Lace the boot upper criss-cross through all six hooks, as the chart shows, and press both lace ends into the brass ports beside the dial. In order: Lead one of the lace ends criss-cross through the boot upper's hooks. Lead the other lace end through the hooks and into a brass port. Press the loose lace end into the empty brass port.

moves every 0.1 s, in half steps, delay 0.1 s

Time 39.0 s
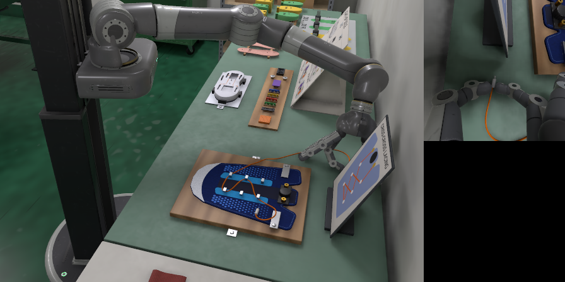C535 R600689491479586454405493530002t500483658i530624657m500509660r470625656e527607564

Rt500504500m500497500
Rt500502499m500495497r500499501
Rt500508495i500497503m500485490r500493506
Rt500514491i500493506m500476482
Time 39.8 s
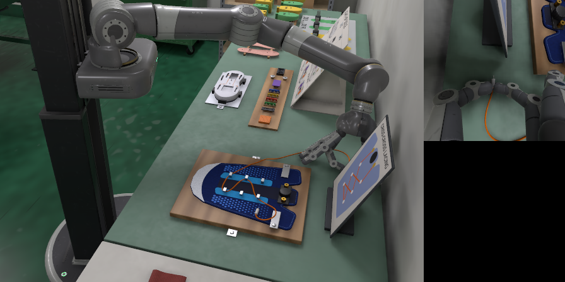C535 R600689491478586454405492530000t500485658i530612668m500508660r470622659e527607563

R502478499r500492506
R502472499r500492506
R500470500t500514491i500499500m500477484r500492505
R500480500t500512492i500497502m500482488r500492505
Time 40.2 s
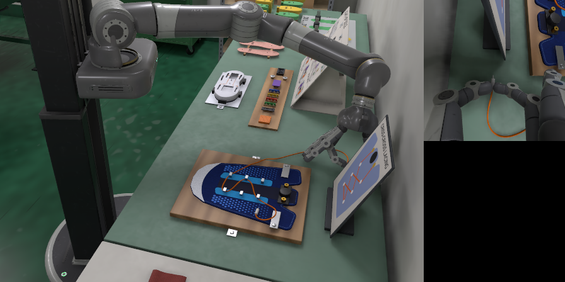C535 R600683491479586454405493530000t500484659i530608670m500507660r470611667e527604565

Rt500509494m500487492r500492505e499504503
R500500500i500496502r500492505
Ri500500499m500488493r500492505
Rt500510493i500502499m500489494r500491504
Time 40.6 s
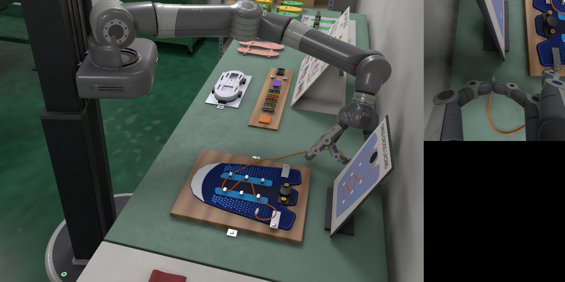C535 R600682491479586454405493530000t500484660i530603673m500506659r470602673e527604565

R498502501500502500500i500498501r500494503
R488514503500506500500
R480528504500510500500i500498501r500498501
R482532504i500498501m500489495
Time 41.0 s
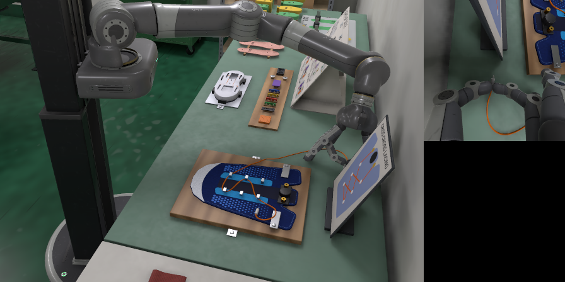C535 R598685492477586455406492534000t500484660i530602673m500506659r470597675e527605566

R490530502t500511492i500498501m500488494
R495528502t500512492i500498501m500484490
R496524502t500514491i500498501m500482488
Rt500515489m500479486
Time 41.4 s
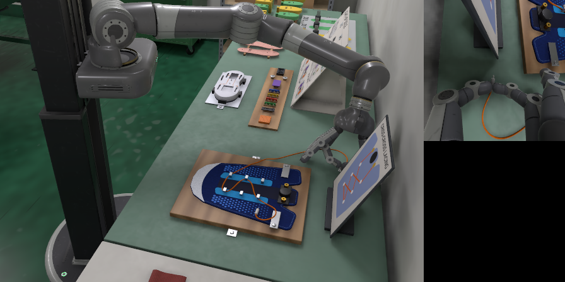C535 R596686492473586457407489535000t500484660i530601674m500506659r470600674e527606564

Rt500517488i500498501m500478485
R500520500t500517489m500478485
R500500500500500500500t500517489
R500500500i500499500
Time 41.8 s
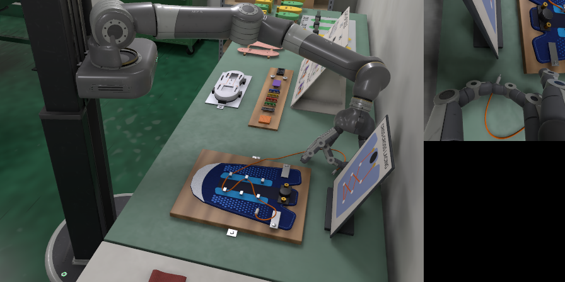C535 R596686492472586458407487535000t500486658i530600675m500503657r470599674e528606563

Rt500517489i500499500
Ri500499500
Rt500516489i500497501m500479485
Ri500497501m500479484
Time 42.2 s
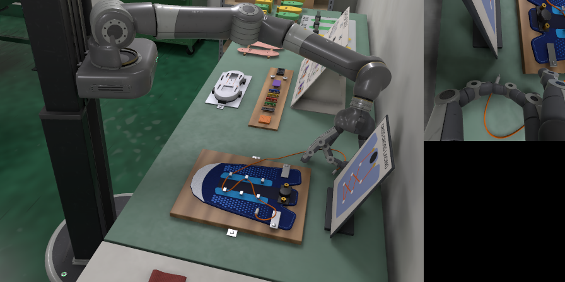C535 R596686492472586458407487534000t500487658i530598675m500503657r470596675e528606562

R500500500500500500500t500515488i500497501m500480484
Rt500514488m500481484
Rt500513489
Rm500482485
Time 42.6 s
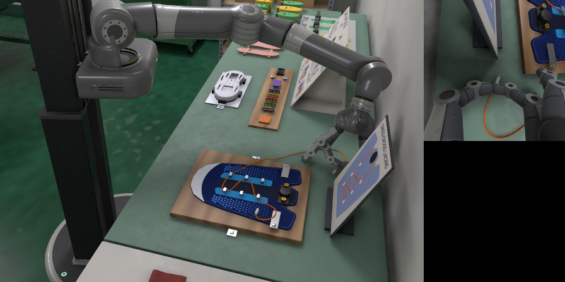C535 R596686492472586458407486534000t500486657i530595676m500503656r470596676e528606562

Rt500512490m500483486
Rt500508492i500505498m500488490r500503498
Rt500498497i500516492m500503498r500514492
Rt500488501i500522487m500518504r500524485
Rt500486503i500520487m500522506r500520487
Rt500489503i500515489m500518506r500514490
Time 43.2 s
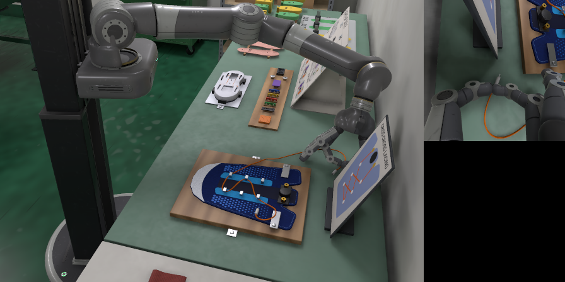C535 R596686492472586458407487534000t500484655i530608670m500507655r470607669e528606562

Rt500495501i500511491m500508502r500509493
Rt500500501m500501500
Rt500502500m500498500
hold
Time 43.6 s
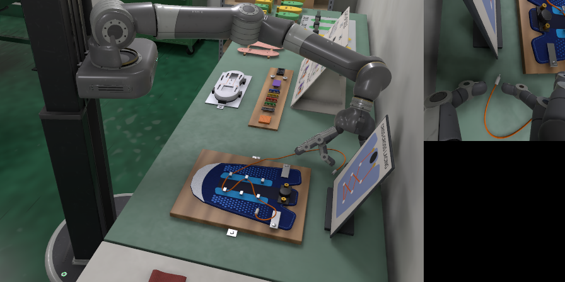C535 R596686492472586458407487534026t500474657i530623658m500524660r470623658e528606562

Rt500502500m500498500
Rt500502500m500498500
hold
Rt500502500
Rm500499500
R498500501501508497500m500499500
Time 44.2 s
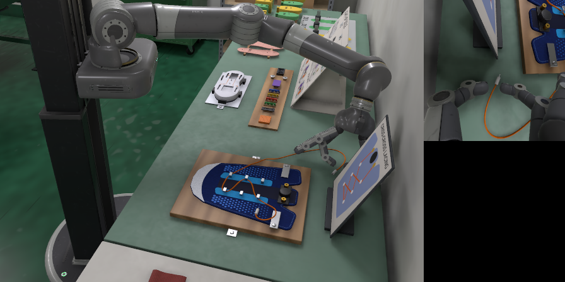C535 R596686492472586458407487534020t500477658i530625657m500521660r470625657e528606562

R494500501504518494500t500502500m500498500
R491500500506524493500t500501500m500499500
R493500499506526493500
R493502499506526493500
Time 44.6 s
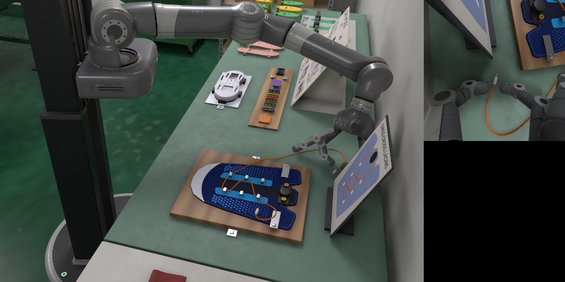C535 R595686492470588464412490547017t500478658i530625657m500519660r470625657e528604560

R493506499506524493500
R492512497504516494500
R493516494
R496514495
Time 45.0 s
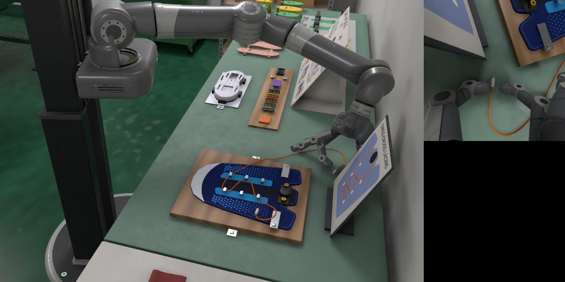C535 R593689492470591471420492559017t500478658i530625657m500519660r470625657e529603556

hold
Rt500500501
R500504500501500502500
hold
hold
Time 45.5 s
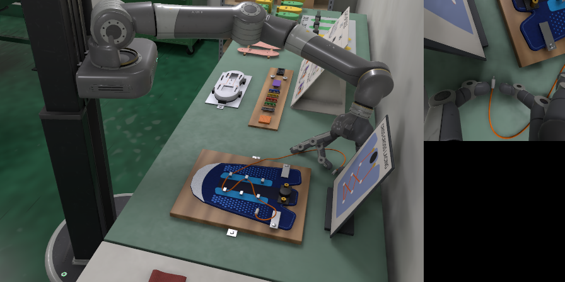C535 R593689491470591472420492559016t500479657i530625657m500519660r470625657e529604556

Rt500500502m500498500
Rt500503501m500495500
Rt500504501
Rm500495500
Rt500503501m500495500
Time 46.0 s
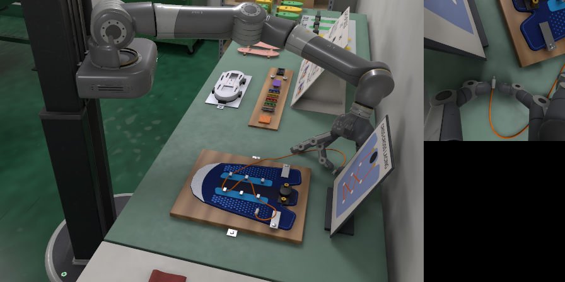C535 R593689491470591472420492559010t500482657i530625657m500515660r470625657e529604556

Rt500503501m500495500
Rt500503501m500495500
Rt500503500m500495500
Rt500504500
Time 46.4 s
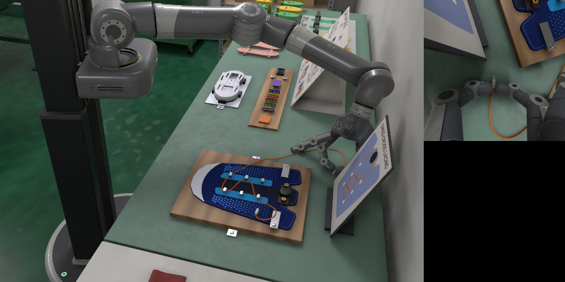C535 R593689491470591472420492559001t500485658i530625657m500510660r470625657e529604555

R498502501t500500499m500498499
R498498501t500506496i500495504m500488492r500496504
R498490501t500512492i500493506m500479485r500493506
R500480500500500500500t500513491i500493506m500478484r500493506
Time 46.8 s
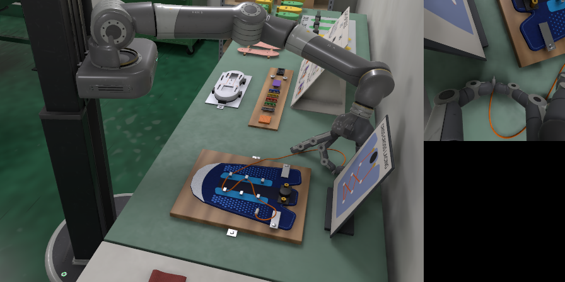C535 R593689491469591472420491559000t500485658i530623658m500509660r470623658e529603556

R500472500t500511494i500492506m500482489r500492506
R500468500t500508495i500492506m500487492r500492506
R500476500i500492506r500492506
Ri500492505r500492505
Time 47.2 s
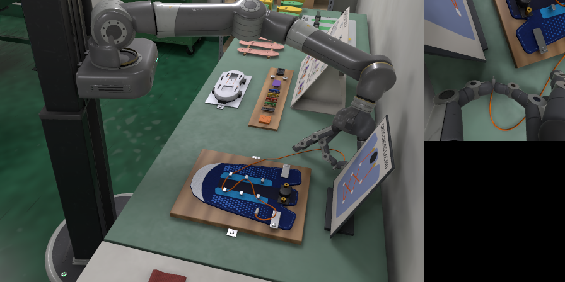C535 R593682492470591472420492559000t500485658i530614666m500509660r470614666e529599557

Ri500492505r500492505
Ri500492505r500492505
Ri500492505r500492505
R488492503505512496500i500492504
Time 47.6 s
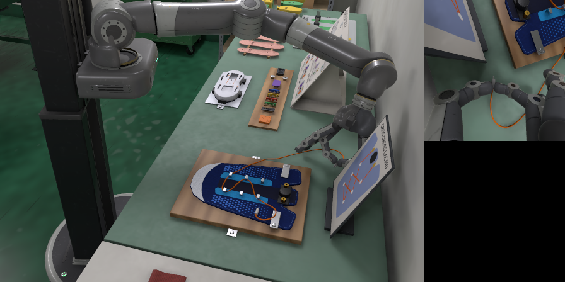C535 R593682491470591472420492559000t500485658i530606671m500509660r470606671e529599557

R475484509511526491500
R464476513518538486500t500509494i500496502m500486492r500499500
R456474515522546481500i500496501m500487492
R451478517524550481500t500511493i500497501m500484490
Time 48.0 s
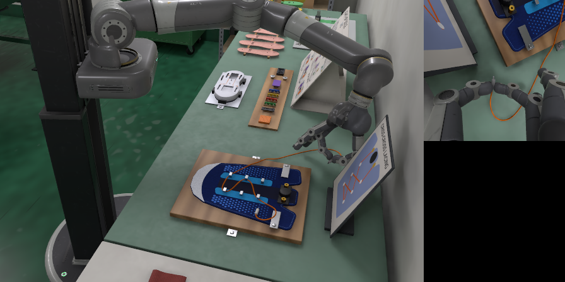C535 R588679493472595484431492572000t500485658i530598675m500509660r470600675e528592559

R448482516524552481500t500512492m500481488r500498501
R448488516522552481500t500514491m500479486r500497501
R449492513518552481500t500516489m500476483
R450498515512554482500t500517488m500474481r500497501e480452524
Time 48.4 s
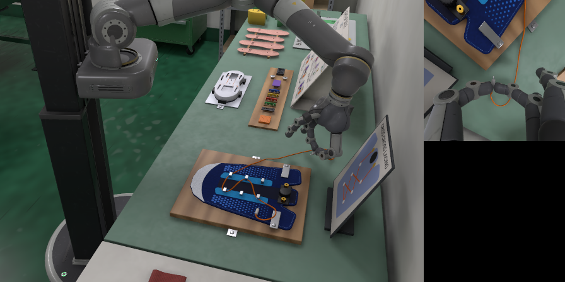C535 R576675498489599512467485593000t500485658i530595676m500509660r470597675e523573562

R451500517508558483500t500518488r500498501e479462533
R451500517506556484500e477462536
R450502515506556484500e475460533
R449502513506556484500e474462531
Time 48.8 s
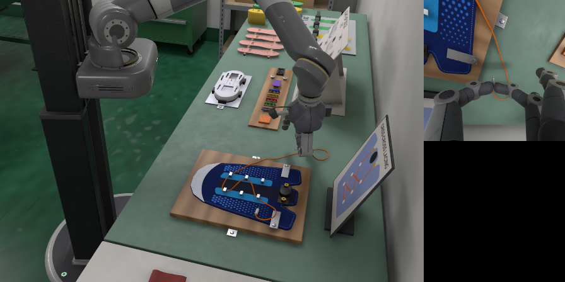C535 R567675502508598518503481598000t500486659i530595676m500509661r470595676e519567569

R448502512504556485500e473464527
R447504508505556487500e474466525
R448504505508556492500e477470517
R448504501510558498500e482474508
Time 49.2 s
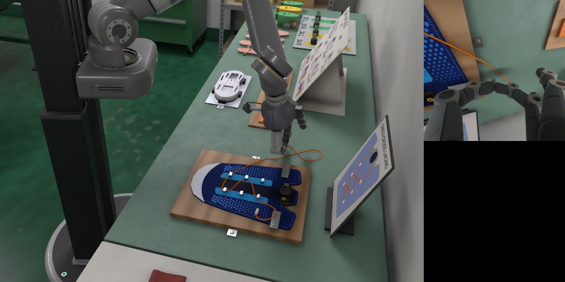C535 R554676504529595514547473584000t500486659i530595676m500509661r470595676e512557576

R445506500513558505500e487478499
R446508497517556508500e492478491
R446510495517556508500e493480488
R447508493515556509500e494482485
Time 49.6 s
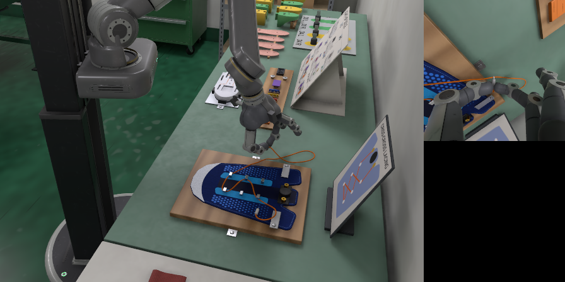C535 R544677504532594511576468557000t500486659i530595676m500509661r470595676e510553575

R447508493515556509500e495482483
R444508487518554505500e499484463
R439510474522554499500e507484440
R439508459523554497500e512486416
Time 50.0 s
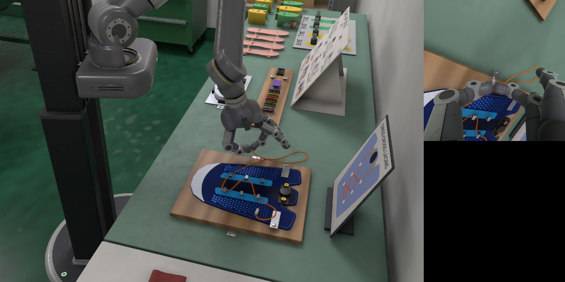C535 R531679502531595509594468515000t500486659i530595676m500509661r470595676e509548570

R443508444523550497500e515492400
R453502427515534495500e516504397
R463498411t500516489i500499501m500476483r500499500e516514406
R470496402t500514490m500479486r500498501e514522413
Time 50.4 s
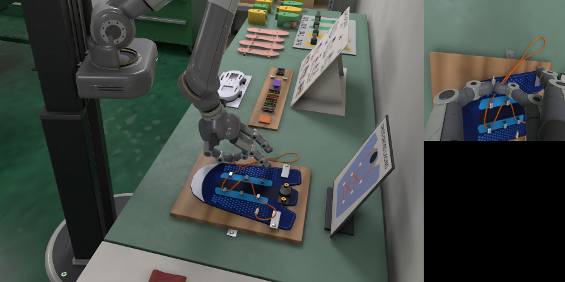C535 R518680487538592511590465475000t500486659i530595676m500509661r470595676e513548544

R476498399501500502500t500511493i500496502m500484490r500496502e512526416
R483498407t500508494i500497501m500487492r500498501e508526422
R487500416i500499500r500499500e504522433
R492500442i500501499r500501499e501516456
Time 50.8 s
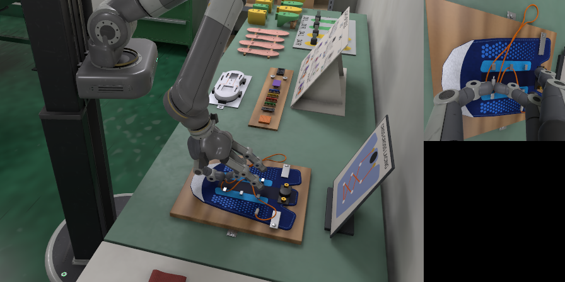C535 R513680466538592512591466474000t500486658i530591678m500509661r470592678e515553526

Ri500502499r500502499
hold
R501500502
hold
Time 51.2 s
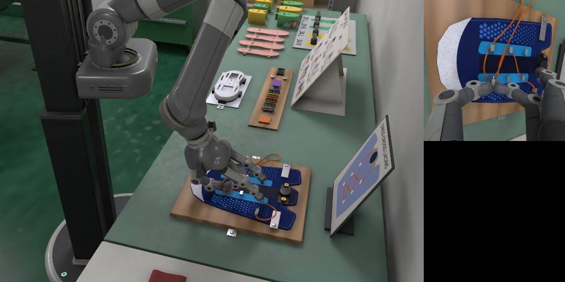C535 R513680461538592512591466475000t500485658i530593677m500509661r470593677e515554524

hold
R502502469
R502504436
R502506420t500509494i500501500r500501500
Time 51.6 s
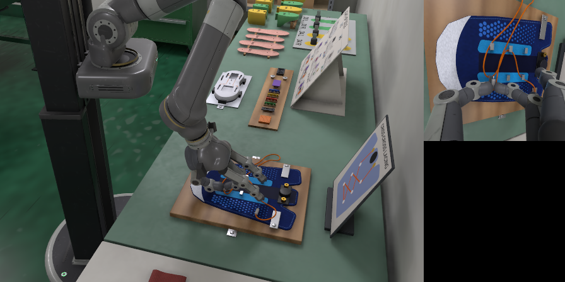C535 R513680456538592511591466475000t500485658i530593677m500509661r470594677e514556519

R510504422e497528447
R527502438e500524465
R543504457e504520483
R552500488t500510493m500485490
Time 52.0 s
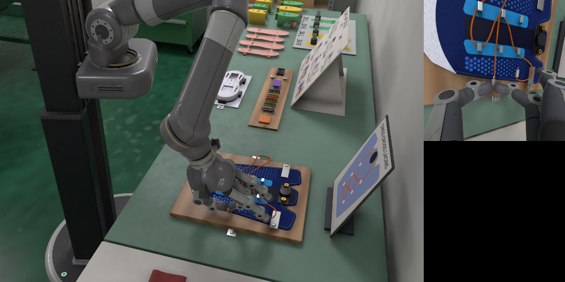C535 R517681440537592512591466475000t500485658i530594677m500509661r470595677e514562510

R550496520t500509494m500487492r500499500
R543492549
R534492568
R530492579e510478572
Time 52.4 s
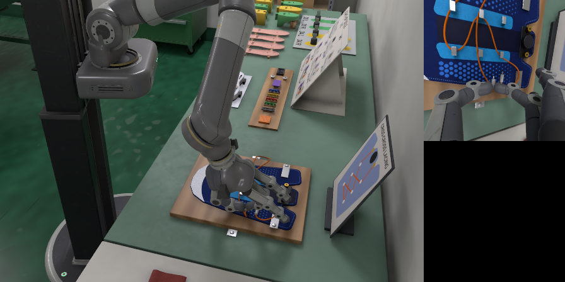C535 R526681445537592512591466475000t500485658i530594677m500509661r470594677e515560516

R527496586e508480577
R526500589e502480575
R526500589e497478573
R528500588e493478573
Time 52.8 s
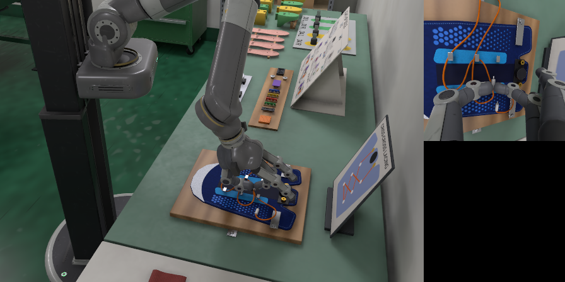C535 R533680463538592511590466474000t500485658i530594677m500509661r470594677e517555533

R529502586e492482571
R529504581e491486565
R532504573e491488559
R541506559e492496547
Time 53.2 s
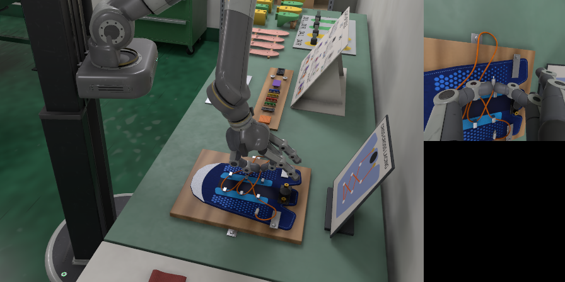C535 R539680482538592511590466474000t500485658i530594677m500509661r470594677e515551549

R547508538e498504531
R547504503e506510504
R540496467e511514480
R520494441
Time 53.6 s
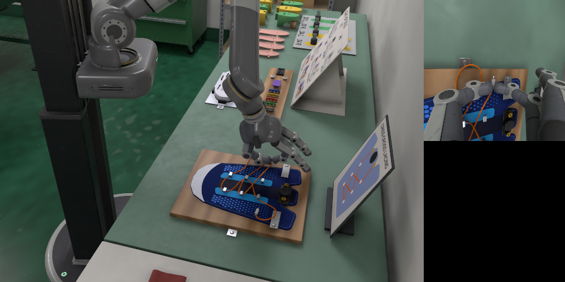C535 R549681491537592511591466475000t500485658i530594677m500509661r470594677e515551556

R500492426
R486492417
R478494414e509516435
R472496412e508520433
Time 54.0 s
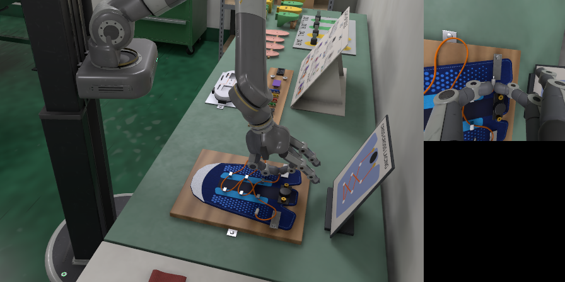C535 R550680473537592511591466475000t500485658i530594677m500509661r470594677e517555540

R469496413e505518430
R467500414e500518430
R472498421e497520434
R477482438t500509495m500486492
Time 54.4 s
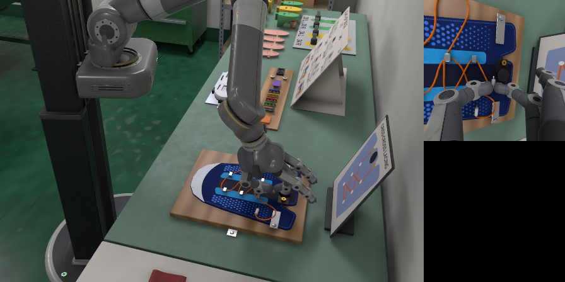C535 R544679456537592511591466475000t500485658i530594677m500509661r470594677e518558528

R483462455
R489436474
R495418489
R497406499
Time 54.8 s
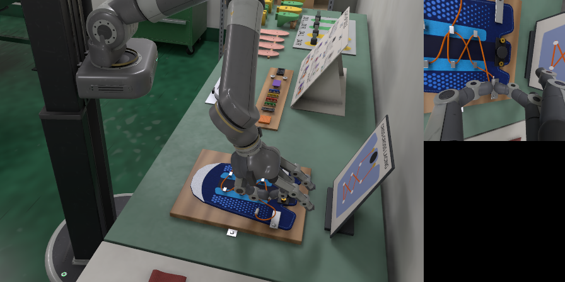C535 R540671445538592511591466475000t500485659i530594677m500509661r470594677e515556521

R499402507t500510494m500484490r500501500e474448531
R503404523500500500500e473450542
R508408538t500512493m500482488e468446551
R507410547t500514492m500479486e463446555
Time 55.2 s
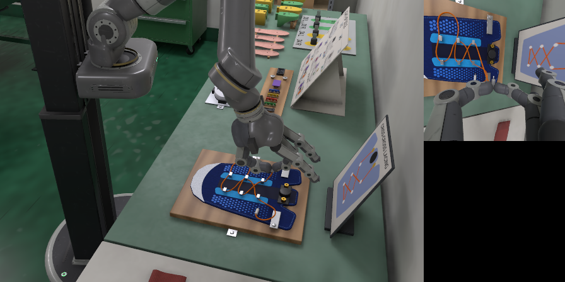C535 R539650447538592511590466474000t500485659i530594677m500509661r470595677e508544528

R506414548t500515490m500477484e460448554
R505426546t500517489m500475482e462456549
R505442541t500518487m500472479
R505466526
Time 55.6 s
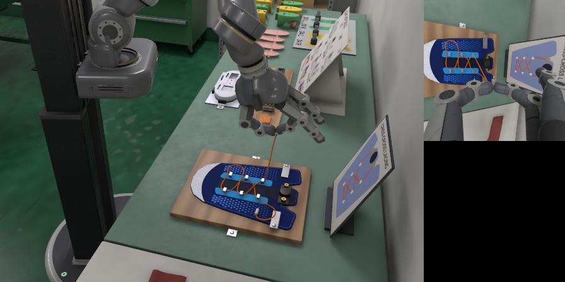C535 R541629458538592510590466474000t500486659i530594677m500509661r470595677e498530543

R502486510t500517488m500474481r500499500
Rt500515489i500499500m500476483
Rt500512492i500496501m500481488r500497501
Rt500509494m500486491r500497501
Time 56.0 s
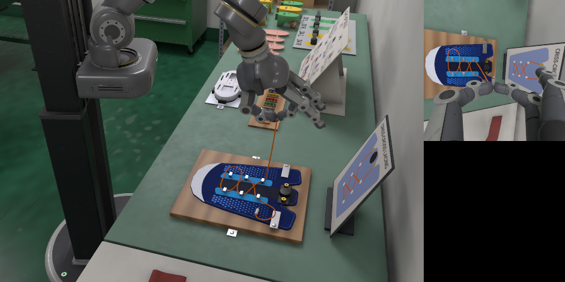C535 R541626461538592511590466474000t500486659i530594677m500509661r470594677e497529545

Ri500499500r500499500
Ri500502499
hold
Ri500503499r500502499
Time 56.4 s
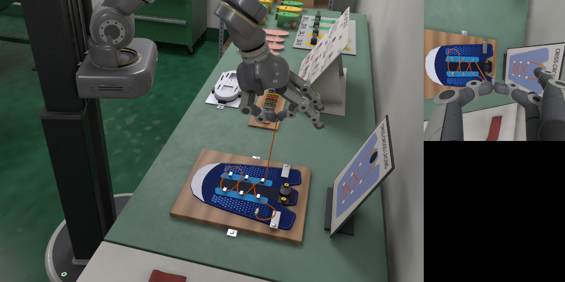C535 R541626461538592511590466475000t500486659i530592677m500509661r470592677e497529544

hold
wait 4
R508476508
R515450515
R520434522
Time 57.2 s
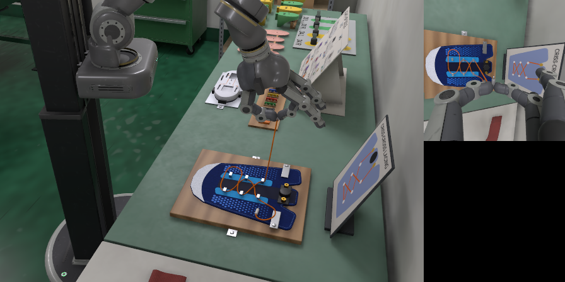C535 R543623462538592511590466475000t500486659i530594676m500509661r470593676e494527546

R525430526
R525428528
R524432531t500510493m500484490r500501500e475484522
R523442527t500510494m500485491
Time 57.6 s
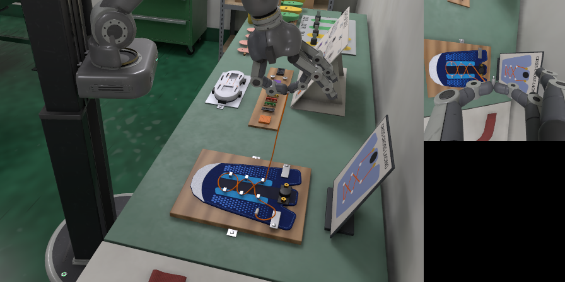C535 R547609467538592511590466475000t500486659i530594676m500509661r470593676e489523550

R520456522t500511493m500483489
R512476512i500499501m500484490r500499501
R504490505t500509494m500486491
R501496502r500499500
